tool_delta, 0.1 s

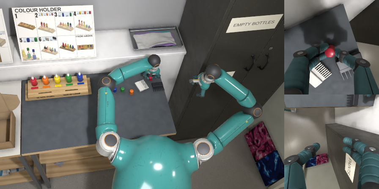R 444 1304 933, -6 97 25, -19 -25 95, 53, tips 0 -36 145, 12 34 147, -12 34 147. L 222 1496 1136, 6 97 25, 97 0 -25, 11, tips 0 13 144, 12 -14 146, -12 -16 146. Base. Camera 1526, 9 83 55, 99 -11 0

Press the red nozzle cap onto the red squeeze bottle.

R500500500500500500501t500501500i500500500m500500500 L500500500500500500489t500476486i500522490m500524489 B500500500
